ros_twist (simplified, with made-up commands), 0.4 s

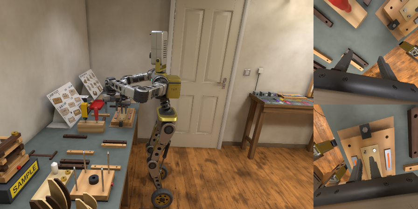R 338 67 98, 0 0 -100, 100 -7 0, 20. L 410 271 201, 0 0 -100, -90 -43 0, 66. Base. Camera 228 1566 742, -10 -93 -35, -99 9 5

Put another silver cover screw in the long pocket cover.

right_twist: {linear: {x: -0.008, y: -0.217, z: 0.036}, angular: {x: 0.01, y: -0.01, z: 0.00}}
right_gripper: {position: 0.024}
left_twist: {linear: {x: 0.000, y: 0.000, z: 0.000}, angular: {x: 0.00, y: 0.00, z: 0.00}}
left_gripper: {position: 0.066}
cmd_vel: {linear: {x: 0.000, y: 0.000}, angular: {z: 0.000}}
